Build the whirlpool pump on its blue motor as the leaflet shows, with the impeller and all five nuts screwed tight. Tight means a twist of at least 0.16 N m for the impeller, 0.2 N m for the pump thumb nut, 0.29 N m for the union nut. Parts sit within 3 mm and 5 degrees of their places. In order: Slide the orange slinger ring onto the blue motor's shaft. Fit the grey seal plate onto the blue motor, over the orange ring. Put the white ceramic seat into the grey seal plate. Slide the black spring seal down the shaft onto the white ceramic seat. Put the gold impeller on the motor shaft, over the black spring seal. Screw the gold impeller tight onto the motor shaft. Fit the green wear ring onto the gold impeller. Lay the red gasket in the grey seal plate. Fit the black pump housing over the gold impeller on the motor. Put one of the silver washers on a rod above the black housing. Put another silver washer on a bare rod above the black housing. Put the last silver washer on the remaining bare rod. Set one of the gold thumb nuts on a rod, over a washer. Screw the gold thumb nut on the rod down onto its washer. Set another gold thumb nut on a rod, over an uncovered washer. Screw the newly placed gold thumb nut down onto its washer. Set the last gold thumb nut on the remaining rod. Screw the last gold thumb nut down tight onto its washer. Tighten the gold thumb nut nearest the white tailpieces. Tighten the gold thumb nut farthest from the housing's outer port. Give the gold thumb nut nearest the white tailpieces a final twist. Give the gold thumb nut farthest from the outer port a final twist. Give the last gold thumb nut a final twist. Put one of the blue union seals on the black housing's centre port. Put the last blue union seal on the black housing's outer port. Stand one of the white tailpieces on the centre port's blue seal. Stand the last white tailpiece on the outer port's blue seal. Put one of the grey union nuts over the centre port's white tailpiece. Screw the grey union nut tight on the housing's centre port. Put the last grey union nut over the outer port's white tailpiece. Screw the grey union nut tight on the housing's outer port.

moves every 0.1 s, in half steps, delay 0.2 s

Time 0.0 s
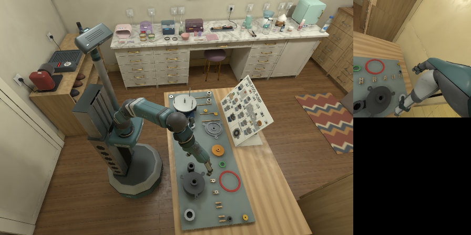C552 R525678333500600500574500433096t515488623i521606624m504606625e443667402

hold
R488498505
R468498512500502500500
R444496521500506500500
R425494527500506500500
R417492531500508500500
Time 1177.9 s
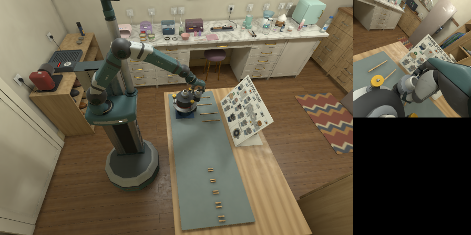C552 R538707474500600500598500520031t516515625i514579625m506545569e435612450

Rt494497500i506503500
Rt485500500i515499500
R500502500t478506500i521494500
Rt480508500i519492500
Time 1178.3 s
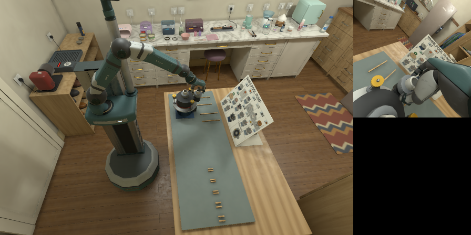C552 R538707474500600500598500520038t514511624i516583626m506545569e435612450

Rt490510500i509491500
Rt501513500i499488499
Rt508516501i493485498
Rt511511501i493488498
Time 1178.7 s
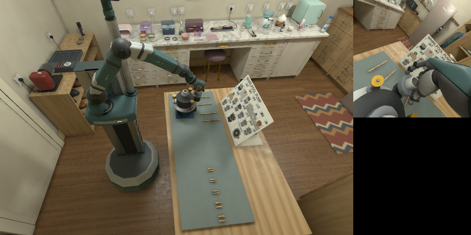C552 R538707474500600500598500520027t493518624i537575626m506545569e435612450

Rt511510501i493489498
Rt512509501i493490498
Rt512509500i492490498
Rt513510499i492491497
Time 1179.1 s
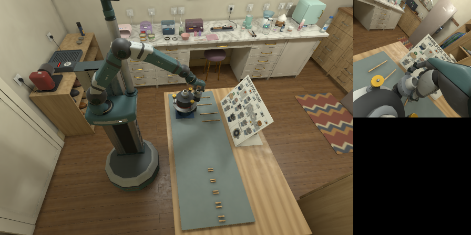C552 R538707474500600500598500520021t496522625i535572626m506545569e435612450

Rt513510499i491490497
Rt513511498i491490497
R499498499t513512499i492489498
Rt512513498i493489498
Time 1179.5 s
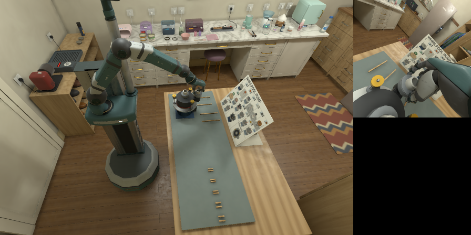C552 R538708474500600500598500520026t501519625i529575625m506545569e435612450

Rt504500500i497501500
Rt501498500i499503500
Rt500496500i501504500
Rt497498500i503503500
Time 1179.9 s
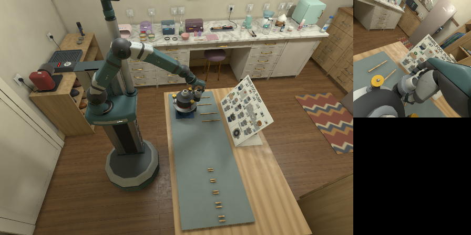C552 R538708474500600500598500520032t508515625i521579626m506545569e435612450

Rt492500500i508500500
Rt487504500i512496500
Rt486507499i513493500
Rt492508499i508492500
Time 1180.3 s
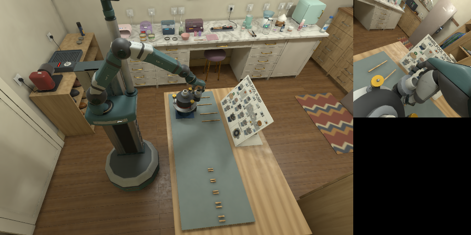C552 R538707474500600500598500520035t503513625i527581626m506545569e435612450

Rt500511500i501490499
Rt507514501i495487498
Rt509515500i493486497
Rt511510501i493489498
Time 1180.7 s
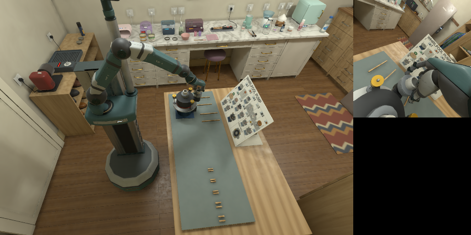C552 R538707474500600500598500520021t494522624i536572625m506545569e435612450

hold
Ri493490498
Rt510510500
Rt510510500i493490498
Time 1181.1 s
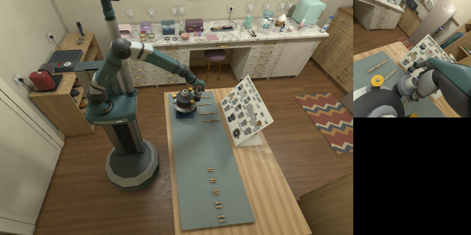C552 R538707474500600500598500520021t496522625i535572625m506545569e435612450

Rt510510500
hold
Rt509511500
Rt509511500i495489498
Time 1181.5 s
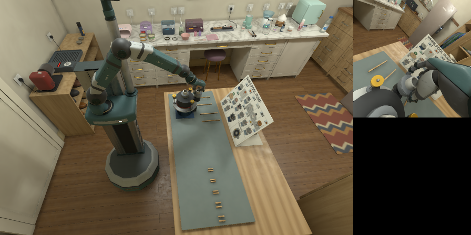C552 R538707474500600500598500520024t498520625i532573626m506545569e435612450

Rt504511499i496490498
Rt500503500i500498499
Rt497497500i503503500
Rt499496500i502504500
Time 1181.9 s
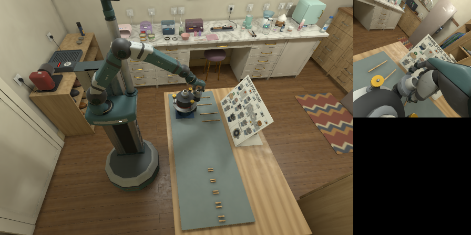C552 R538707474500600500598500520025t498520625i531574626m506545569e435612450

Rt504495500i495506500
Rt512494500i488506500
Rt516495500i484505500
Rt499500500i501500500
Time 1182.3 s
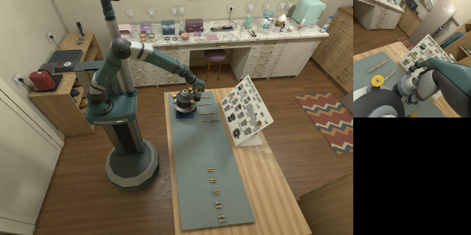C552 R538707474500600500598500520032t499516625i530579625m506545569e435612450

Rt501500500i499500500m500499502
Rt506498499i495500500m500499505
hold
Ri494501500
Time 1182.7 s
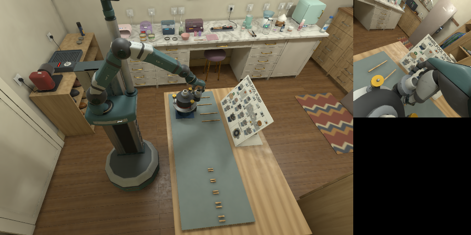C552 R538707474500600500598500520035t505513625i524582626m506544570e435612450

Rt502499500
Rm500500501
Rt501506500i500496500
Rt500505500
Ri500496500
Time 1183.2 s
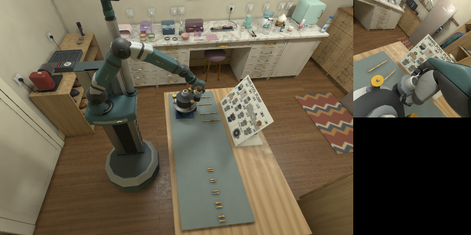C552 R538707474500600500598500520038t515510624i515583626m506543574e435612450

Rt500499500i500499500
Rt500505500i500495500m500500499
Rt501510499i501490499m500500497
Rt501513498i501487498
Rm500500497
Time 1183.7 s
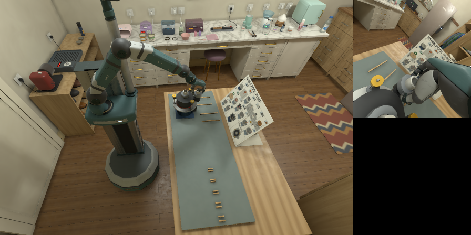C552 R538707474500600500598500520033t515514624i515580626m506543574e435612449

Rt500514498i501486498m500500497
Rm500500497
Rm500500497
Rm500500497
hold
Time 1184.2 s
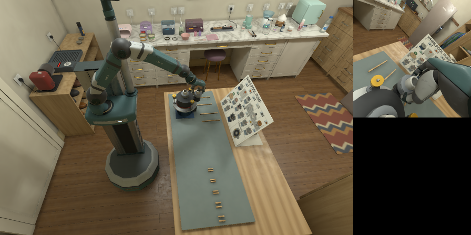C552 R538707474500600500598500520031t515515624i515579625m506543569e435612449

Rm500500497
hold
hold
Rm500501498
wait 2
